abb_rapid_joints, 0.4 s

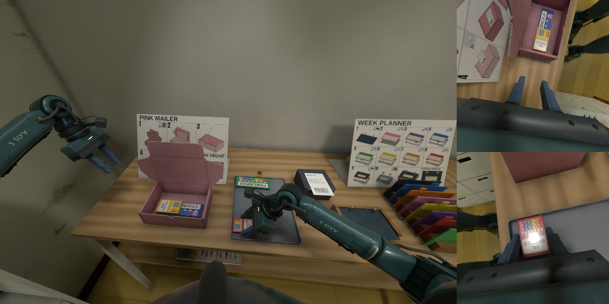R joints 25 38 -47 107 -118 68 -37, 400 -84 21, 9 54 -84, 99 -14 1, 52. L joints 69 49 -52 65 -91 103 -86, 536 356 208, -5 -34 -94, -99 16 0, 32. Torso joints 430. Base. Head -4 38. Camera 116 -6 570, 79 -6 -61, -7 -100 0
T_ROB_R: MoveAbsJ [24.6,37.8,-46.7,107.3,-117.6,68.3,-37.2], vmax, fine, tool0;
T_ROB_R: g_MoveTo 51.6;
T_ROB_L: MoveAbsJ [69.0,49.2,-51.6,65.1,-91.3,102.8,-85.9], vmax, fine, tool0;
T_ROB_L: g_MoveTo 32.0;
Set_torso [429.6];
Set_base [0.0,0.0,0.0];
Set_head [-4.2,37.8];

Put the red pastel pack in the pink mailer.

T_ROB_R: MoveAbsJ [25.7,38.0,-46.4,108.9,-117.1,69.9,-35.7], vmax, fine, tool0;
T_ROB_R: g_MoveTo 44.3;
Set_base [-0.2,0.1,0.0];
